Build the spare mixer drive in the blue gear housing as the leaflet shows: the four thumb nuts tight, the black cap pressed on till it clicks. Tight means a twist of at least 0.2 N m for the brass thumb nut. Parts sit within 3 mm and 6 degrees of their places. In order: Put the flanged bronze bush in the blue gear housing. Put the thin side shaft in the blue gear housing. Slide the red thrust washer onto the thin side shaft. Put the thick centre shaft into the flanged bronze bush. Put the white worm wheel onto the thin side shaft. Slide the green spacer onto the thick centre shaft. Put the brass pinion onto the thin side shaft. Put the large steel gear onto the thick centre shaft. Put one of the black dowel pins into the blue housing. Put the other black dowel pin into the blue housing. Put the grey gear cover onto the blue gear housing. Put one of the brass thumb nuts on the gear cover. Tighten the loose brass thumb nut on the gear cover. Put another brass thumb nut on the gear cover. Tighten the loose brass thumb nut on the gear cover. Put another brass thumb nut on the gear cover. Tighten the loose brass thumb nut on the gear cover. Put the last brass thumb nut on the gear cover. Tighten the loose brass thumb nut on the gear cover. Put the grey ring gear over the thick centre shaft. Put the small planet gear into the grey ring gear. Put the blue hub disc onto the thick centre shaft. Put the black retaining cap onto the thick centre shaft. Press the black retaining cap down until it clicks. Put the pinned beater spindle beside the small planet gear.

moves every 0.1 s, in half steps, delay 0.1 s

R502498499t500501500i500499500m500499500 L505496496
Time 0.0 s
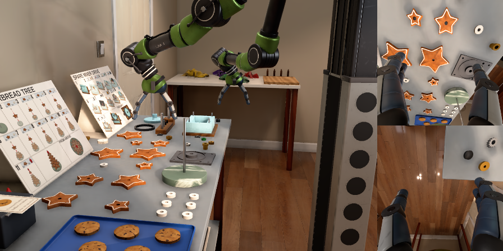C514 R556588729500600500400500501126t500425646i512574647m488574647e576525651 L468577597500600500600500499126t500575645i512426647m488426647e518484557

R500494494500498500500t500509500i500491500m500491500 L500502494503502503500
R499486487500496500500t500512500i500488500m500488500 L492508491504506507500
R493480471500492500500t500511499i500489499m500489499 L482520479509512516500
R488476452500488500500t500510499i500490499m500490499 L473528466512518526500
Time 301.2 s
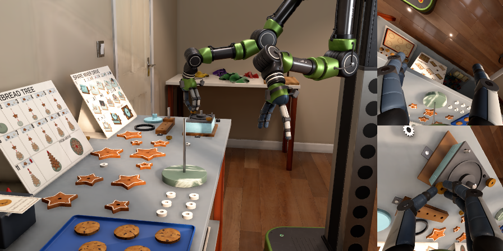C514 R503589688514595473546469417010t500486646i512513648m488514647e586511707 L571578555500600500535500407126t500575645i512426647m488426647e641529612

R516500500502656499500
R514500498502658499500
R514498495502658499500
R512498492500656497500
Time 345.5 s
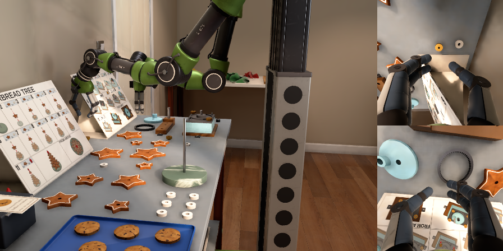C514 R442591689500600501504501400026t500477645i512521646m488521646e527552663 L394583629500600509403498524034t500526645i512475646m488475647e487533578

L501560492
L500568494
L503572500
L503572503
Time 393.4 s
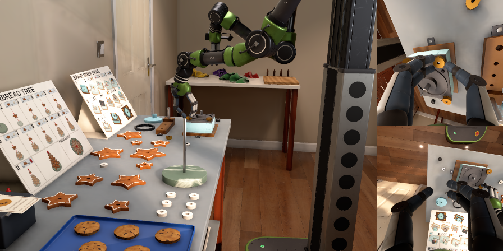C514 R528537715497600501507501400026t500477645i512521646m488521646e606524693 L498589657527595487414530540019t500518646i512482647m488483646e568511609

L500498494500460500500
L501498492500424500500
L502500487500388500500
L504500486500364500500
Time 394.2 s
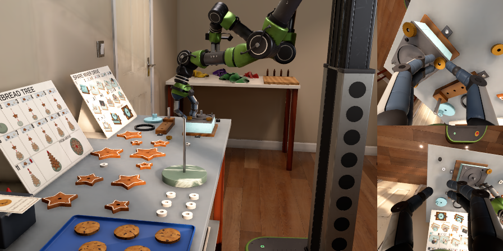C514 R528537715497600501507501400026t500477645i512521646m488521646e606524693 L499589656525595519424531443021t500519646i512482647m488482647e568512608

L511498491498344501500
L512498495497344500500
L513500497497344500500
L513500499499344498500
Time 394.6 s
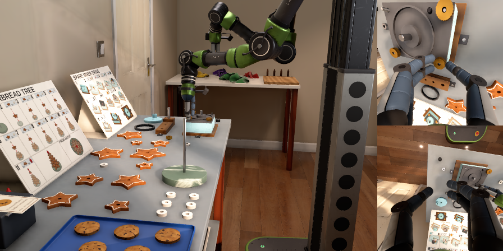C514 R528537715497600501507501400026t500477645i512521646m488521646e606524693 L500589655501595531495531405021t500519646i512482647m488482647e570513607

L514500501499344498500
L513498502499344498500
L511498504499344498500
L508498506499344498500
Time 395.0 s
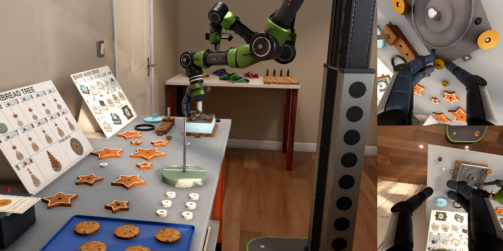C514 R528537715497600501507501400026t500477645i512521646m488521646e606524693 L501589656477595521570531435021t500519646i512482647m488482647e571513607

L507498508500344497500
L504498510502342499500
L504498510502342499500
L501498510502342499500
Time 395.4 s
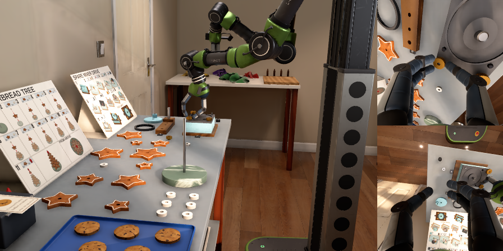C514 R528537715497600501507501400026t500477645i512521646m488521646e606524693 L501589657469595496594531512021t500519646i512482647m488482647e570513608

L499498508502344499500
L495498507502344499500
L492498507503344500500
L491498505503344500500
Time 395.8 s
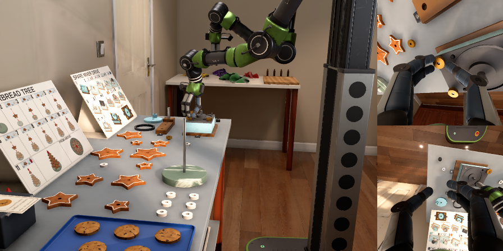C514 R528537715497600501507501400026t500477645i512521646m488521646e606524693 L500589658484595474551531580021t500519646i512482647m488482647e569512609

L491500502501344502500
L490498498501344502500
L490498495501344502500
L492498497503370503500
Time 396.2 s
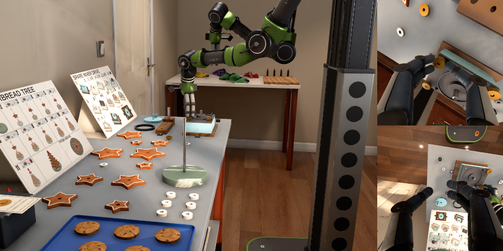C514 R528537715497600501507501400026t500477645i512521646m488521646e606524693 L499589658506595469481531593021t500519646i512482647m488482647e568511610

L496498498503416503500
hold
hold
hold
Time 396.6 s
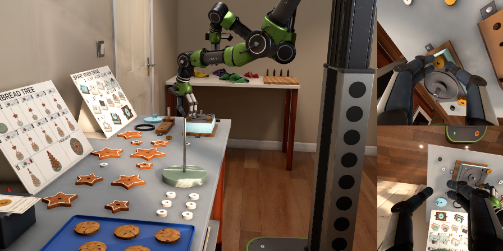C514 R528537715497600501507501400026t500477645i512521646m488521646e606524693 L498589658521595479433530568021t500519646i512482647m488482647e568511609

hold
hold
Lt500496500i500505500m500504500
Lt500495500i500506500m500505500
L502500499t500495500i500506500m500505500
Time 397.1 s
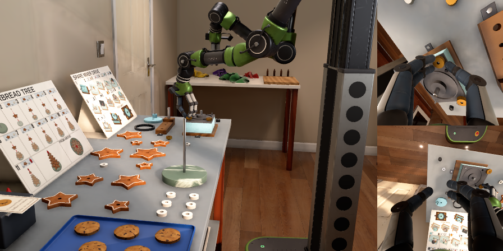C514 R528537715497600501507501400026t500477645i512521646m488521646e606524693 L498589658521595479433530568019t500518646i512482647m488483647e568511609

Lt500495500i500506499m500505500
Lt500499500i500503499m500501500
Lt500495498i500506498m500504499
Lt500491496i500509496m500507497
Lt500489495i500511496m500509496
L503500497500504500500
L504500499500526500500
L507500502500556500500
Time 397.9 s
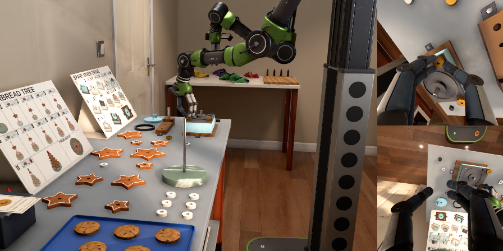C514 R528537715497600501507501400026t500477645i512521646m488521646e606524693 L498589658521595478433530568011t500514645i512485648m488486647e568511609

L510500502500594500500
L513500502502626499500
L514500501502644499500
L514500498502654499500
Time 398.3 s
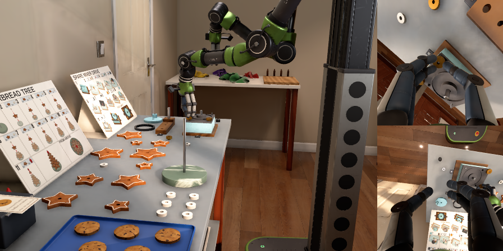C514 R528537715497600501507501400026t500477645i512521646m488521646e606524693 L499589658510595471468531589011t500514645i512486647m488487647e568511610

L514500495502656499500
L513498494503656497500
L513498491503656497500
L511498491502656496500
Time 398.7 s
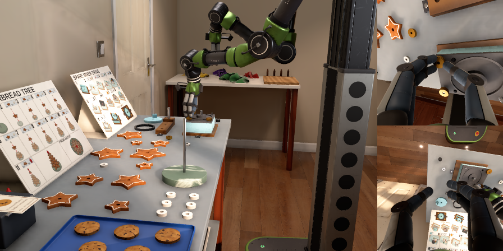C514 R528537715497600501507501400026t500477645i512521646m488521646e606524693 L501589658484595473547531583011t500514645i512486647m488487647e570512609

L508498488500658497500
L507498486500658497500
L504498486499656498500
L501498486499656498500
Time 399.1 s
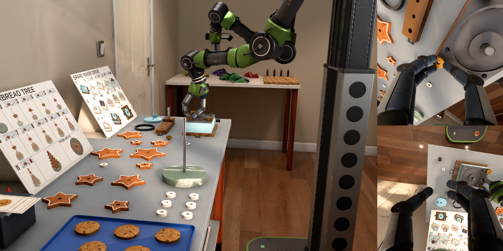C514 R528537714497600501507501400026t500477645i512521646m488521646e606524693 L501589657470595495594531517011t500514645i512486647m488487647e571513607

L498498489499656498500
L496498490497656500500
L495498491497656500500
L492498494497658500500
